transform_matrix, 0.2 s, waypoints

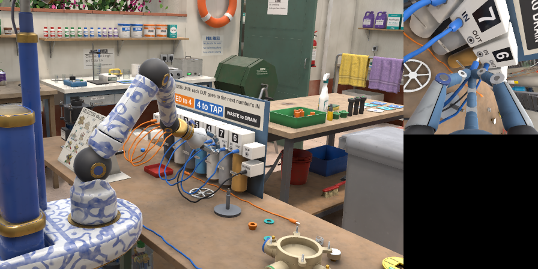R 661 130 215, 85 -13 -52, 13 -89 43, 1, tips 0 -8 146, 6 4 145, -8 8 147. Base. Camera -477 -1169 741, 61 75 -26, 78 -62 4
matrix: 0.516 0.126 0.847 0.661 0.428 -0.895 -0.128 0.130 0.742 0.429 -0.516 0.215; gripper: 0.001; thumb: 0.000 -0.008 0.146; index: 0.006 0.004 0.145; middle: -0.008 0.008 0.147
base: 0.000 0.000 0.000

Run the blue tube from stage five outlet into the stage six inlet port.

matrix: 0.519 0.121 0.846 0.666 0.424 -0.896 -0.132 0.129 0.742 0.427 -0.517 0.214; gripper: 0.000; thumb: 0.000 -0.003 0.144; index: 0.003 0.002 0.143; middle: -0.002 0.001 0.143
